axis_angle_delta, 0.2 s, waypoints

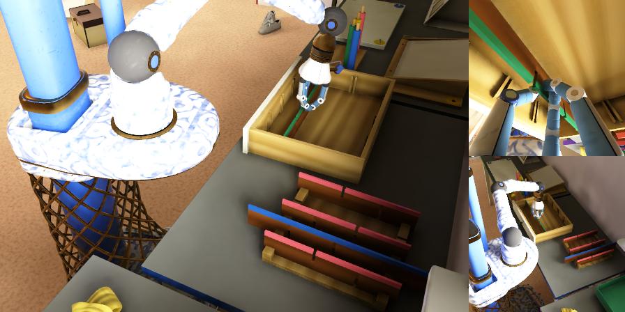R 419 279 66, -18 -16 -97, 30 -95 10, 14, tips 0 -13 146, 13 -9 144, 15 6 136. Base. Camera 492 -811 791, -19 74 -65, 97 25 0

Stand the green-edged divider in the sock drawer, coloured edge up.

position: 0.0 0.0 -0.9; rotation: 0.69 -0.70 -0.21 0.6; gripper: 3.3; thumb: 0.0 2.8 -1.9; index: -3.9 -0.6 -2.9; middle: 0.9 -1.9 -1.6
base: 0.0 0.0 0.0
